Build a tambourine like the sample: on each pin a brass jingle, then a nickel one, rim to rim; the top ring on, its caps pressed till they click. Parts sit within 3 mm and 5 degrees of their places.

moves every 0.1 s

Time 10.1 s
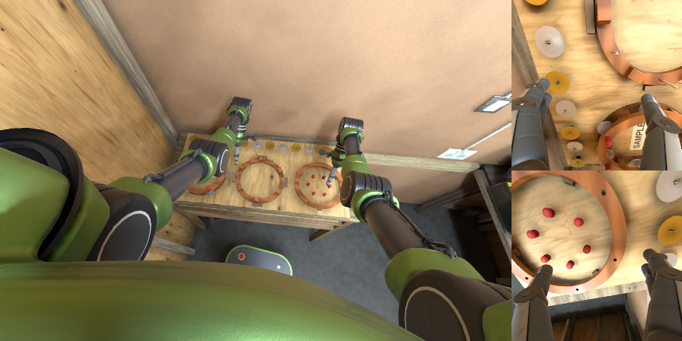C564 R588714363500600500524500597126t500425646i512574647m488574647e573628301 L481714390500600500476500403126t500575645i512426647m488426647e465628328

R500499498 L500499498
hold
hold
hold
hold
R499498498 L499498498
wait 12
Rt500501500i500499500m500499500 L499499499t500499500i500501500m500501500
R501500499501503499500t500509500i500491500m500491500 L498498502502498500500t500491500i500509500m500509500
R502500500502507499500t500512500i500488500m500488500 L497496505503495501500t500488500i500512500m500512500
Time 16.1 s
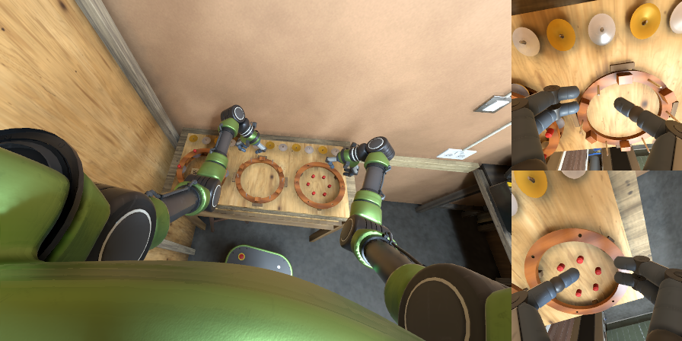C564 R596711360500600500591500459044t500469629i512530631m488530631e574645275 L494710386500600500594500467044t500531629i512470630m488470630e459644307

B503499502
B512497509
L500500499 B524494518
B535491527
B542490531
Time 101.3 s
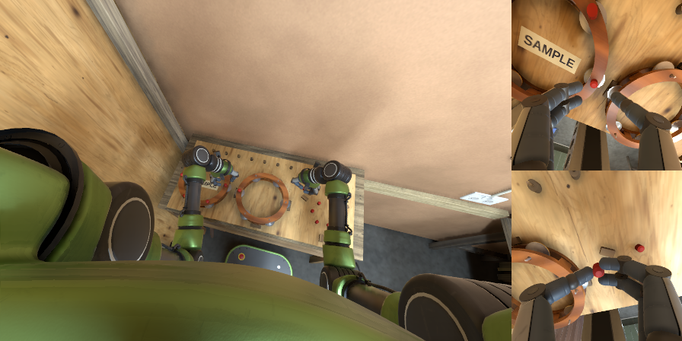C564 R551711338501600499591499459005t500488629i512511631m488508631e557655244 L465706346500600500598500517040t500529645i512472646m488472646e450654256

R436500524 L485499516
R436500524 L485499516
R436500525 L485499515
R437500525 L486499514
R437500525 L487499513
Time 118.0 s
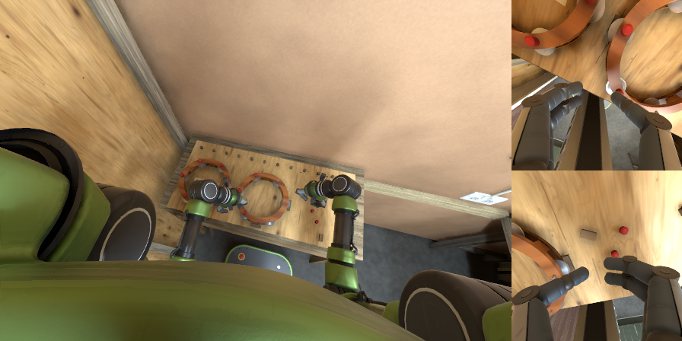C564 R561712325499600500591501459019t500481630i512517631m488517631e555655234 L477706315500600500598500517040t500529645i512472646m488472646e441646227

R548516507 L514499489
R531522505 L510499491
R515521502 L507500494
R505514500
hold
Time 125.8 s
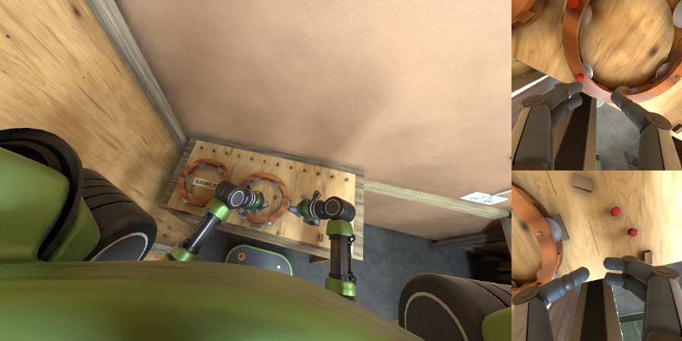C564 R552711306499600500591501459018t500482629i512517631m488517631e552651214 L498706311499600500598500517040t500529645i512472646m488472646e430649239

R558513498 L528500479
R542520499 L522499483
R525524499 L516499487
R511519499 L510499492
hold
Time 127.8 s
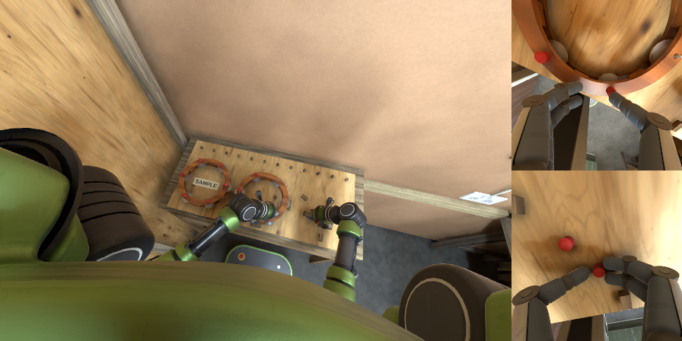C563 R568731306500600500591500459018t500482629i512517631m488517631e549653224 L509714306504600502598496517037t500526643i512472646m488472646e426649245

hold
Rt500505500i500495500m500495500 L495514498t500503503
hold
Rt500505500i500494500m500495500
Rt500505500i500494500m500495500 Lt500505504
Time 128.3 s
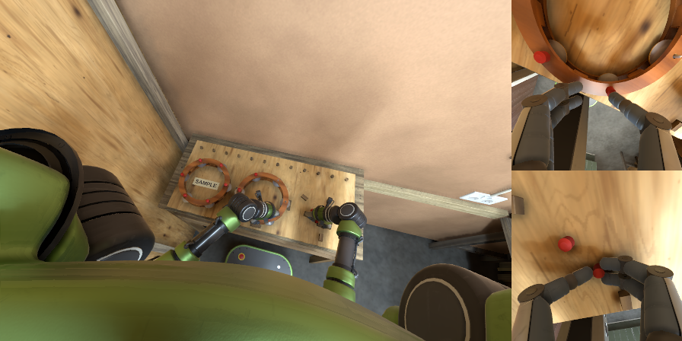C563 R568731306500600500591500459009t500486630i512513631m488513631e549653223 L509714306504600502598496518037t500526643i512472646m488472646e426649245

Rt500505500i500494500m500495500
Rt500501499i500499499m500499499 Lt500506504
Rt500502498i500498498m500499498 Lt500508504
Ri500499498 Lt500509504
R500492501 L496511498t500509504
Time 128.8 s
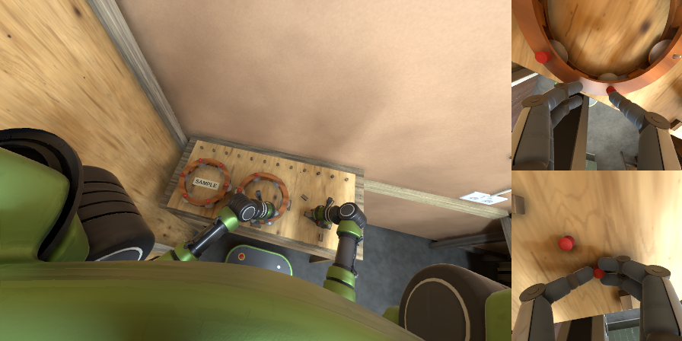C563 R568731306500600500591500459006t500488629i512510631m488511630e549653223 L509714306504600502598495518038t500527645i512472646m488472646e426649245

R500478501 L496503498t500509504
R498461503 L496492498t500509504
R495447507 L498480499t500508503
R486449517 L495474509t500507502
R473463530 L487478525t500498498
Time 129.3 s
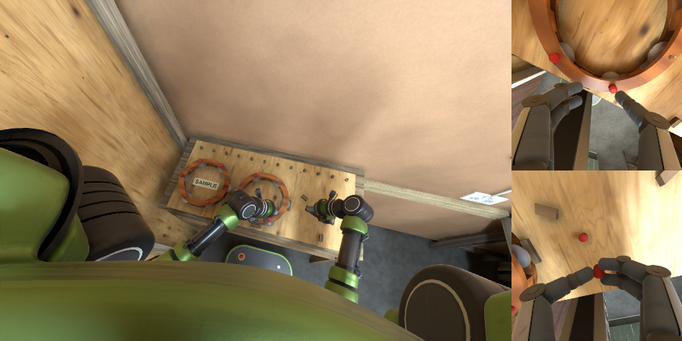C564 R566714308501600500591500459006t500488629i512511631m488511630e549653221 L507708306501600500598499517048t500537649i512472646m488472646e426649244

R461481542 L477489539t500494497
R454492550 L472496548t500493497
R452498552 L470499552
R451500553 L470499553
R451501553 L470499553
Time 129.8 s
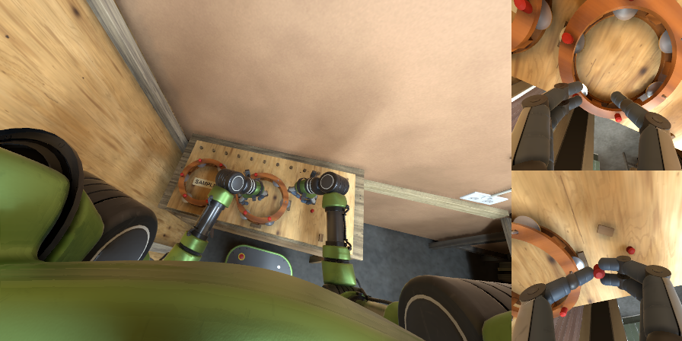C564 R547711329501600499591499459006t500488629i512511631m488511630e556655234 L496706326500600500598500517041t500530646i512472646m488472646e438652245

R451501553 L470499552
R452501551 L471499551
R453501550 L472498549
R461506541 L475498543
R473514529 L480499534
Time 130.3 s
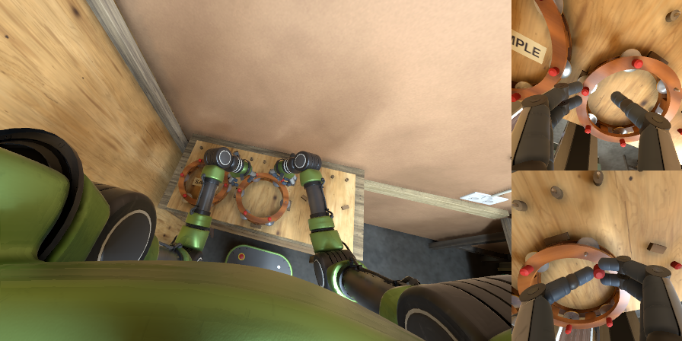C564 R529713349501600499591499459006t500488629i512511631m488511630e555653255 L484706346500600500598500517041t500529646i512472646m488472646e448654258

R485517515 L487499522
R494513505 L493499511
hold
hold
hold
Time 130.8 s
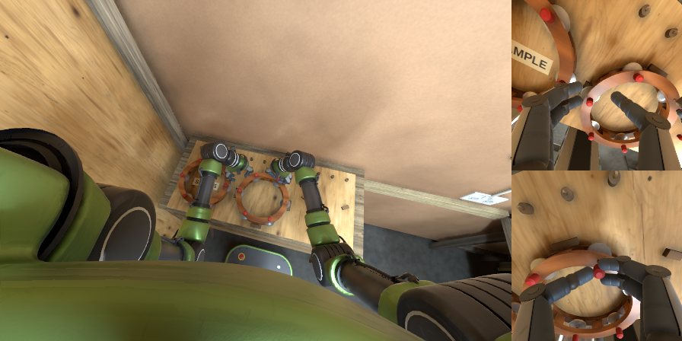C564 R526717352500600500591500459006t500488629i512511631m488511630e554652259 L482706351500600500598500517041t500529646i512472646m488472646e449655263

hold
hold
hold
R500500500
R501502500
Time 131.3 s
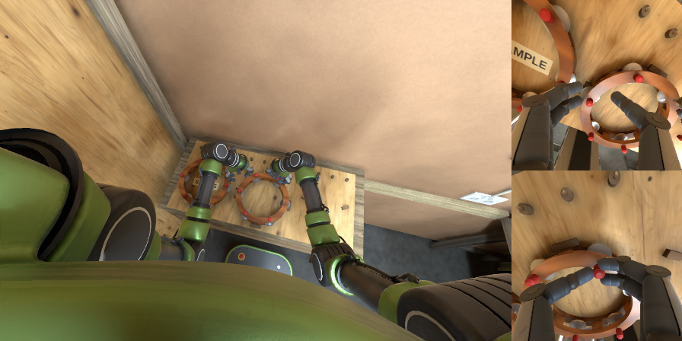C564 R526717352500600500591500459006t500488629i512511631m488511630e554652259 L482706351500600500598500517041t500529646i512472646m488472646e449655262

R501507500
R501511500
R500510499
hold
hold
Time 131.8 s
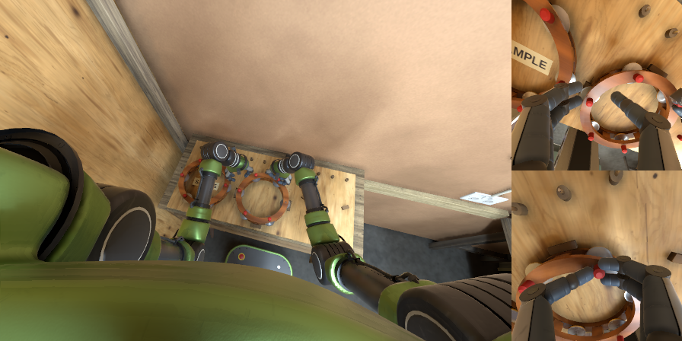C564 R526720352500600500591500459006t500488629i512511631m488511630e554652260 L482706351500600500598500517041t500529646i512472646m488472646e449655262

hold
hold
Rt500501499m500499500
Rt500501500i500499500m500499500
Rt500498500i500502500m500502500
Rt500497500i500503500m500503500
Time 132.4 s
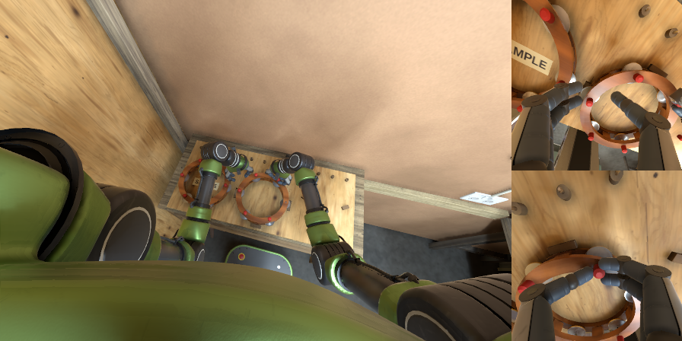C564 R526720352500600500591500459008t500487629i512512631m488512631e554652260 L482706351500600500598500517041t500529646i512472646m488472646e449655262

Rt500496500i500505500m500505500
Rt500496500
Ri500504500
Rt500498500
R500493499 L504499499
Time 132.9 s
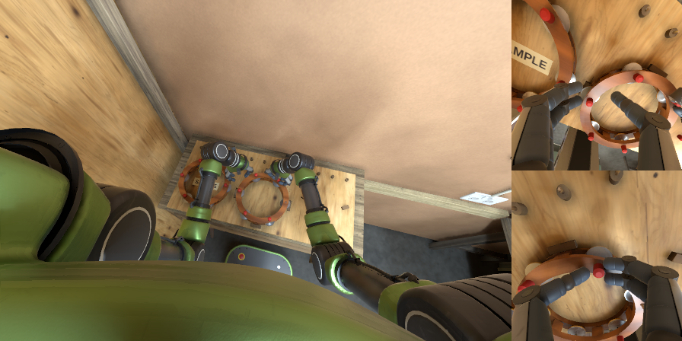C564 R526720352500600500591500459017t500482629i512517631m488516631e554652260 L482706351500600500598500517041t500529646i512472646m488472646e449655262

R500482499 L511500499
R507475493 L520500499
R519475482 L528500498
R533482470 L535499498
R542489461 L539499498
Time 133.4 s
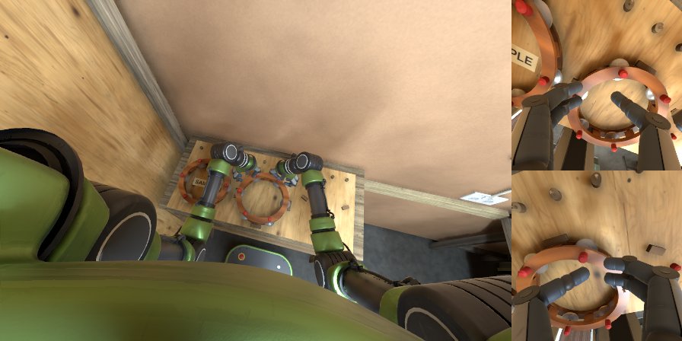C564 R533712346500600500591500459018t500482629i512517631m488517631e555653254 L492706350500600500598500517041t500529646i512472646m488472646e450655264

R548495456 L542499498
R550498454 L542499498
R550499454 L542499499
R550500454 L541500499
R547503455 L539500499
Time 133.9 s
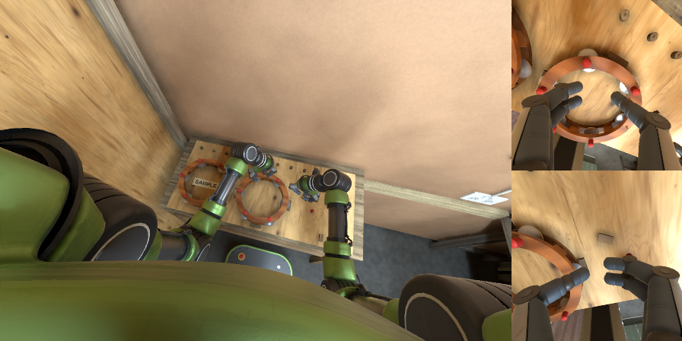C564 R553711328500600500591500459018t500482629i512517631m488517631e556655236 L509706351500600500598500517041t500529646i512472646m488472646e452655270

R543509458 L535500499
R534516467 L529499499
R522523479 L522499499
R511522489 L514499499
hold
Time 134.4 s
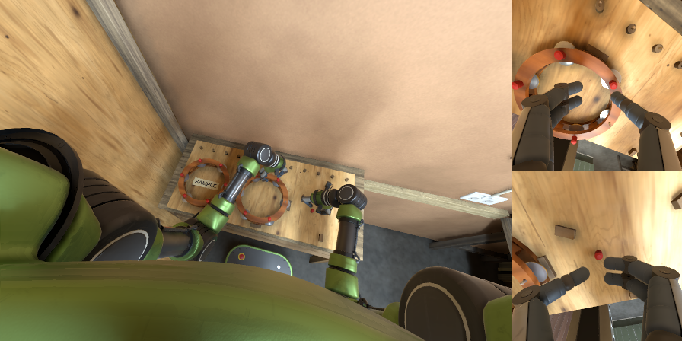C564 R564719317500600500591500459018t500482629i512517631m488517631e553654229 L519706350500600500598500517041t500529646i512472646m488472646e455654275

hold
R499501499
R499500499
hold
hold
hold
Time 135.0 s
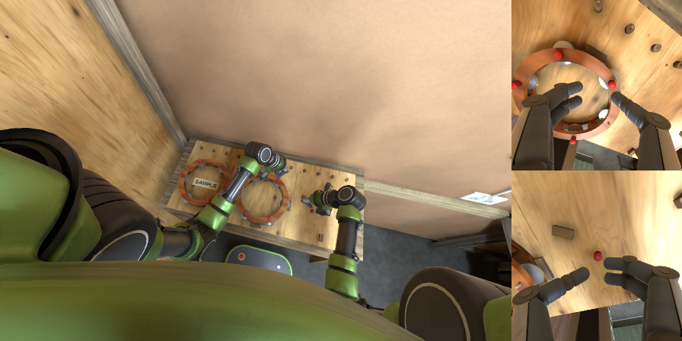C564 R565719317500600500591500459018t500482629i512517631m488517631e553654229 L519706350500600500598500517041t500529646i512472646m488472646e455654275

R500506500 L500510499
R500513500 L499520499
R499518500 L499524498
R499519500 L499521499
R499519500 L500517499
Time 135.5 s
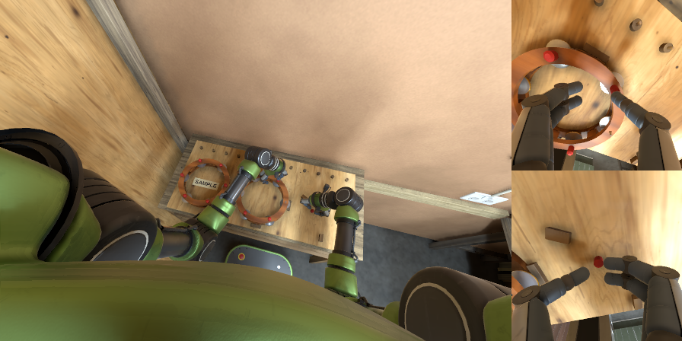C564 R565725318500600500591500459018t500482629i512517631m488517631e553654229 L520713350500600500598500517040t500529645i512472646m488472646e455654275

R500518499 L500514499
R500516499 L498517498
R500513499 L497519498
R500508500 L496518498
R500504501 Lt500503502
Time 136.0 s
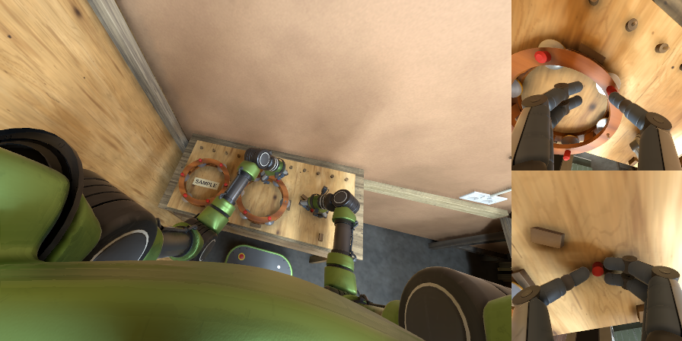C563 R565731318500600500591500459018t500482629i512517631m488517631e554655232 L521714352503600502598496517037t500526643i512472646m488472646e455654276

hold
Rt500504500i500495500m500496500
Rt500505500m500495500
Rt500505500i500495500m500495500 Lt500504503
Rt500505500i500495500m500495500
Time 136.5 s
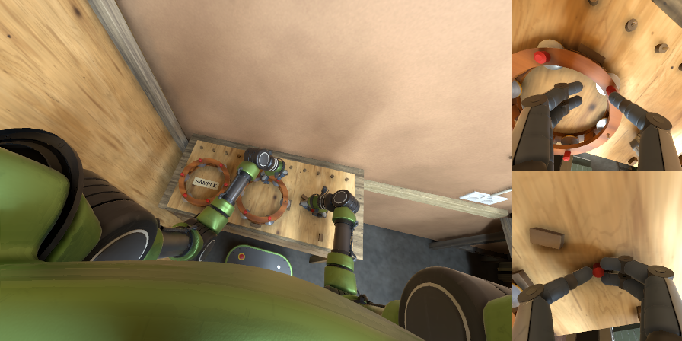C563 R565731318500600500591500459009t500487629i512513631m488512631e554655232 L521714352504600502598496517037t500526643i512472646m488472646e455654276

Rt500505500i500495500m500495500 Lt500505504
Rt500499500i500500499m500495500 Lt500506504
Rm500495500
Rt500503498i500497498m500499499 Lt500508504
R500498502t500505498 L496516497t500509504
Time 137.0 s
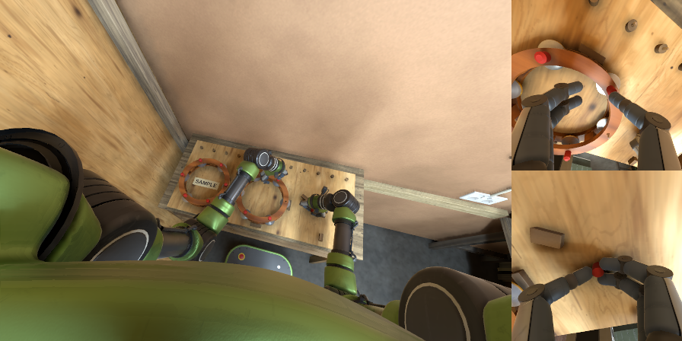C563 R565731318500600500591500459006t500487630i512512631m488508631e554655232 L521714352504600502598495517038t500526644i512472646m488472646e455654276

R500487502i500496499m500500498 L496509497t500509504
R499474502t500503499 L496499497t500509504
R498458502m500498499 L497486498t500509504
R493450502 L496475497
R478454505 L484474491t500502500
